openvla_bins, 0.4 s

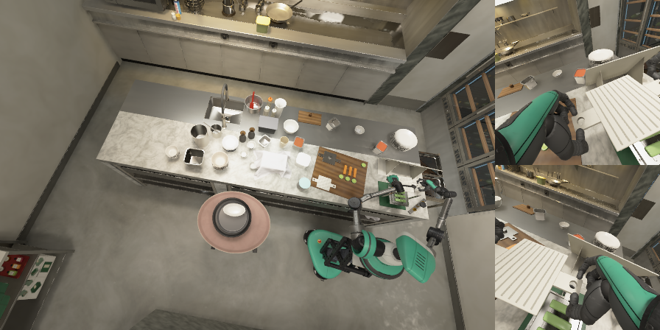R 1436 178 1746, -41 30 86, 13 -92 38, 16, tips 19 25 107, 21 67 109, 6 45 62, -10 43 56, -22 42 50. L 1223 148 1742, 32 39 86, -13 92 -37, 16, tips 17 -24 108, 18 -66 108, 6 -45 63, -10 -43 56, -22 -42 51. Base. Camera 1925, 5 -37 -93

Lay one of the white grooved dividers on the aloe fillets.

128 128 128 128 128 128 1 128 128 128 128 128 128 128 128 128 128 128 128 128 128 128 128 128 128 128 128 128 2 128 128 128 128 128 128 128 128 128 128 128 128 128 128 128 114 79 121
